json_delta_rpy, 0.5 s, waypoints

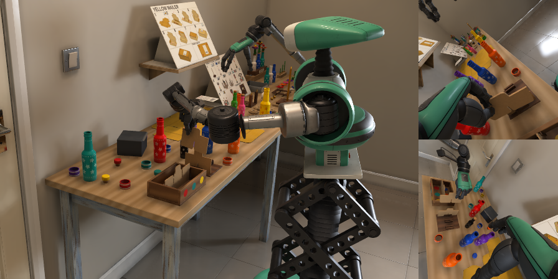R 385 -352 387, -1 0 -100, 88 48 -1, 96, tips 15 -12 123, 21 106 124, 4 106 125, -13 107 122, -28 104 102. L 523 -71 183, 4 -10 -99, 26 96 -9, 0, tips 15 -40 123, 24 -51 126, 7 -52 124, -10 -41 57, -21 -40 52. Base. Camera 122 1591 822, 18 -91 -36, -98 -21 5

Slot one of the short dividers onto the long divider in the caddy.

{"right": {"position": {"x": -0.1, "y": -0.2, "z": 0.2}, "rotation": {"roll": -0.1, "pitch": 0.0, "yaw": 0.0}, "thumb": {"thumb_x": -0.1, "thumb_y": 0.1, "thumb_z": 0.0}, "index": {"index_x": 0.0, "index_y": -0.1, "index_z": 0.0}, "ring": {"ring_x": 0.0, "ring_y": -0.1, "ring_z": 0.0}}, "left": {"position": {"x": 25.6, "y": 109.9, "z": -15.6}, "rotation": {"roll": -0.4, "pitch": -1.3, "yaw": -0.6}, "thumb": {"thumb_x": 6.1, "thumb_y": -35.6, "thumb_z": -20.5}, "index": {"index_x": -5.5, "index_y": 20.4, "index_z": -10.6}, "middle": {"middle_x": -2.7, "middle_y": 15.9, "middle_z": -9.6}, "ring": {"ring_x": -0.2, "ring_y": -1.2, "ring_z": -1.2}, "little": {"little_x": 0.3, "little_y": -0.4, "little_z": -0.7}}}
